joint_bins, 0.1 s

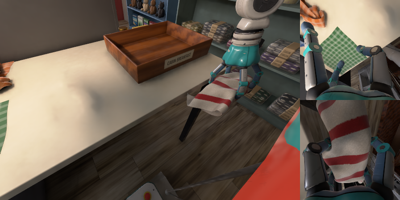R joints 24 87 -60 123 78 -71 -92, 229 -424 39, -25 0 -97, -68 71 17, 94, tips 0 -55 123, 54 0 123, 0 53 123, -55 0 123. L joints 83 42 -74 78 -88 88 -37, 536 177 221, 0 -1 -100, 1 -100 1, 45, tips 0 29 123, 92 0 112, 0 -29 123, -96 0 109. Torso joints 554. Base. Head -34 49. Camera 141 -44 295, 54 -37 -75, -56 -83 0

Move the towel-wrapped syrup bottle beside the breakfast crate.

129 125 128 125 128 127 127 160 128 128 128 128 128 128 128 128 128 128 128 128 128 128 128 128 128 128 128 90 128 128 128 128 128 128 128 128 128 128 128 128 128 128 128 128 128 128
